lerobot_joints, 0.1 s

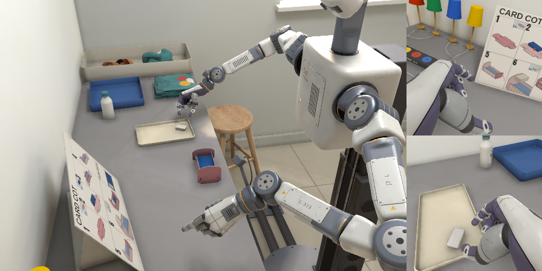R joints -48 75 20 95 109 -14 15, 463 -510 65, 32 55 -77, 86 -51 0, 23, tips 15 20 125, 15 73 125, 6 43 75, -10 40 66, -21 39 59. L joints 35 70 -61 133 5 -59 137, 512 229 159, 50 -54 -68, -75 -66 -2, 56, tips 15 2 124, 15 -95 126, 6 -44 74, -10 -40 66, -22 -39 59. Torso joints 754. Base. Camera 601 970 917, -12 -83 -55, -99 16 -2
{"right_j1.pos": -47.6, "right_j2.pos": 74.6, "right_j3.pos": 20.3, "right_j4.pos": 95.5, "right_j5.pos": 109.4, "right_j6.pos": -14.1, "right_j7.pos": 15.3, "right_grip.pos": 24, "right_thumb_x.pos": 15.0, "right_thumb_y.pos": 20.2, "right_thumb_z.pos": 124.5, "right_index_x.pos": 15.4, "right_index_y.pos": 72.8, "right_index_z.pos": 125.4, "right_middle_x.pos": 6.4, "right_middle_y.pos": 43.4, "right_middle_z.pos": 74.6, "right_ring_x.pos": -9.6, "right_ring_y.pos": 40.0, "right_ring_z.pos": 66.4, "right_little_x.pos": -21.1, "right_little_y.pos": 38.8, "right_little_z.pos": 59.1, "left_j1.pos": 34.8, "left_j2.pos": 69.8, "left_j3.pos": -60.9, "left_j4.pos": 132.6, "left_j5.pos": 5.4, "left_j6.pos": -59.3, "left_j7.pos": 136.6, "left_grip.pos": 59, "left_thumb_x.pos": 15.0, "left_thumb_y.pos": 1.9, "left_thumb_z.pos": 124.4, "left_index_x.pos": 15.2, "left_index_y.pos": -95.0, "left_index_z.pos": 125.5, "left_middle_x.pos": 6.2, "left_middle_y.pos": -43.6, "left_middle_z.pos": 74.1, "left_ring_x.pos": -9.9, "left_ring_y.pos": -40.3, "left_ring_z.pos": 65.8, "left_little_x.pos": -21.6, "left_little_y.pos": -39.0, "left_little_z.pos": 59.5, "t1.pos": 754.4, "forward.pos": 0.0, "left.pos": 0.0, "turn_left.pos": 0.0}

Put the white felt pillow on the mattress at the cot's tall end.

{"right_j1.pos": -47.5, "right_j2.pos": 74.6, "right_j3.pos": 20.1, "right_j4.pos": 95.4, "right_j5.pos": 109.4, "right_j6.pos": -14.1, "right_j7.pos": 15.3, "right_grip.pos": 24, "right_thumb_x.pos": 15.1, "right_thumb_y.pos": 20.3, "right_thumb_z.pos": 124.5, "right_index_x.pos": 15.4, "right_index_y.pos": 72.9, "right_index_z.pos": 125.4, "right_middle_x.pos": 6.1, "right_middle_y.pos": 43.5, "right_middle_z.pos": 75.0, "right_ring_x.pos": -9.7, "right_ring_y.pos": 40.0, "right_ring_z.pos": 66.6, "right_little_x.pos": -21.0, "right_little_y.pos": 38.6, "right_little_z.pos": 59.3, "left_j1.pos": 33.1, "left_j2.pos": 73.6, "left_j3.pos": -58.9, "left_j4.pos": 131.2, "left_j5.pos": 5.5, "left_j6.pos": -55.5, "left_j7.pos": 140.8, "left_grip.pos": 59, "left_thumb_x.pos": 15.0, "left_thumb_y.pos": 1.9, "left_thumb_z.pos": 124.4, "left_index_x.pos": 15.2, "left_index_y.pos": -95.0, "left_index_z.pos": 125.6, "left_middle_x.pos": 6.2, "left_middle_y.pos": -43.7, "left_middle_z.pos": 73.6, "left_ring_x.pos": -9.9, "left_ring_y.pos": -40.3, "left_ring_z.pos": 66.0, "left_little_x.pos": -20.9, "left_little_y.pos": -39.2, "left_little_z.pos": 58.7, "t1.pos": 754.4, "forward.pos": 0.0, "left.pos": 0.0, "turn_left.pos": 0.0}
